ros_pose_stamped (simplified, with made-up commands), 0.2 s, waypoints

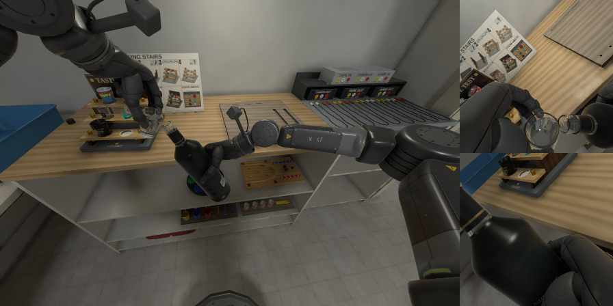R 451 28 76, -51 68 -53, 86 44 -27, 58, tips 14 11 124, 20 84 125, 4 85 126, -13 89 122, -28 99 105. L 479 114 250, 1 1 -100, -98 17 -1, 39, tips 16 -19 124, 24 -74 125, 7 -72 125, -11 -43 56, -22 -42 51. Base. Head -9 34. Camera 147 -13 419, 73 -12 -67, -15 -99 2
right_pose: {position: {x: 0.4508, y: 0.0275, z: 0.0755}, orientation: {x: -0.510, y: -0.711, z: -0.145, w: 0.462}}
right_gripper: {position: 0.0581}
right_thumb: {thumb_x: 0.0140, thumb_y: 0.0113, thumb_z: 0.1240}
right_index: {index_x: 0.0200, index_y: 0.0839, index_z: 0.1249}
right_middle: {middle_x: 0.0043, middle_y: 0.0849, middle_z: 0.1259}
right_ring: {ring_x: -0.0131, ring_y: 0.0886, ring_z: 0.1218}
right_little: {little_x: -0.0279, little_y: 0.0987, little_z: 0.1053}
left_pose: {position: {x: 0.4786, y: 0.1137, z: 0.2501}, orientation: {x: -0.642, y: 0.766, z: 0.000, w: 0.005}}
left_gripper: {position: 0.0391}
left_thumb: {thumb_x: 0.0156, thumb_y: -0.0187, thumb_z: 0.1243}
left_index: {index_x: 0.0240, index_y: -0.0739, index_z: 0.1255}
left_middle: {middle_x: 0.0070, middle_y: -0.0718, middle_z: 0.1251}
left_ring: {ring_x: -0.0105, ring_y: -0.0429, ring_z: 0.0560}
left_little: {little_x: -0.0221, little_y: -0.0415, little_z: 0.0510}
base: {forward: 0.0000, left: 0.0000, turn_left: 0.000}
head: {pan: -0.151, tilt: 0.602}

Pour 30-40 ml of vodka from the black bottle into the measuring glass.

right_pose: {position: {x: 0.4510, y: 0.0268, z: 0.0775}, orientation: {x: -0.512, y: -0.712, z: -0.143, w: 0.459}}
right_gripper: {position: 0.0432}
right_thumb: {thumb_x: 0.0199, thumb_y: 0.0483, thumb_z: 0.1160}
right_index: {index_x: 0.0201, index_y: 0.0608, index_z: 0.1221}
right_middle: {middle_x: 0.0046, middle_y: 0.0710, middle_z: 0.1238}
right_ring: {ring_x: -0.0128, ring_y: 0.0834, ring_z: 0.1214}
right_little: {little_x: -0.0279, little_y: 0.0993, little_z: 0.1052}
left_pose: {position: {x: 0.4782, y: 0.1135, z: 0.2505}, orientation: {x: -0.642, y: 0.766, z: 0.000, w: 0.006}}
left_gripper: {position: 0.0246}
left_thumb: {thumb_x: 0.0176, thumb_y: -0.0377, thumb_z: 0.1203}
left_index: {index_x: 0.0227, index_y: -0.0634, index_z: 0.1235}
left_middle: {middle_x: 0.0068, middle_y: -0.0646, middle_z: 0.1230}
left_ring: {ring_x: -0.0103, ring_y: -0.0428, ring_z: 0.0558}
left_little: {little_x: -0.0217, little_y: -0.0415, little_z: 0.0510}
base: {forward: 0.0000, left: 0.0001, turn_left: 0.000}
head: {pan: -0.152, tilt: 0.600}
